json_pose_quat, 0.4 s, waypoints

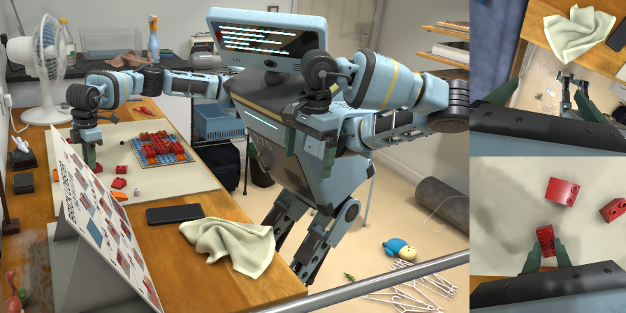R 649 -208 41, 0 0 -100, -9 100 0, 26. L 333 384 227, 0 0 -100, 0 -100 0, 110. Base. Camera 973 1022 645, -52 -74 -42, -83 55 5
{"right": {"position": [0.649, -0.208, 0.041], "rotation": [0.000, -0.045, 0.999, -0.001], "gripper": 0.026}, "left": {"position": [0.333, 0.384, 0.227], "rotation": [0.000, 1.000, 0.000, 0.000], "gripper": 0.110}, "base": [0.000, 0.000, 0.000]}

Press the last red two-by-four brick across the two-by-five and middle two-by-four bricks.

{"right": {"position": [0.645, -0.209, 0.053], "rotation": [0.000, -0.054, 0.999, -0.001], "gripper": 0.000}}
